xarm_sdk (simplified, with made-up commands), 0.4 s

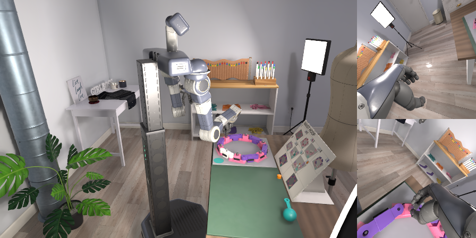R 427 67 91, 0 0 -100, 26 97 0, 10, tips 16 33 124, 24 57 125, 6 58 125, -10 43 56, -22 41 51. L 303 471 212, 0 0 -100, -100 -8 0, 49, tips 15 -15 124, 21 -79 125, 4 -79 125, -12 -79 122, -28 -81 109. Base. Camera -400 -1278 849, 31 87 -38, 94 -35 -4
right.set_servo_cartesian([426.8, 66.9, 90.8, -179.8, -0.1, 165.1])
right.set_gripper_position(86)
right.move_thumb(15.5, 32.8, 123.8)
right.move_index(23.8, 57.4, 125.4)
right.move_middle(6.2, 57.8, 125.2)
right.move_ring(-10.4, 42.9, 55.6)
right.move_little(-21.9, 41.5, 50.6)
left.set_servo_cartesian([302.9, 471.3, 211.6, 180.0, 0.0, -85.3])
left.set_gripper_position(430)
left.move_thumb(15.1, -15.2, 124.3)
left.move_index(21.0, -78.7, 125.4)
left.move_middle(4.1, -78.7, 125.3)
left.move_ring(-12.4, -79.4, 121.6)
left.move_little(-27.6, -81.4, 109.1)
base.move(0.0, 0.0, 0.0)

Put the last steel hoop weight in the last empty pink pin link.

right.set_servo_cartesian([426.9, 67.0, 76.2, -179.8, -0.2, 165.1])
right.set_gripper_position(0)
right.move_thumb(16.2, 45.5, 119.8)
right.move_index(22.6, 51.0, 122.8)
right.move_middle(5.9, 51.1, 122.3)
right.move_ring(-10.6, 43.2, 55.4)
right.move_little(-21.4, 41.4, 50.6)
left.set_servo_cartesian([302.7, 471.2, 211.6, 180.0, 0.1, -85.3])
left.set_gripper_position(432)
left.move_thumb(15.3, -14.7, 124.1)
left.move_index(21.0, -79.0, 125.5)
left.move_middle(4.1, -78.2, 125.4)
left.move_ring(-12.5, -79.2, 121.6)
left.move_little(-27.5, -81.3, 109.1)
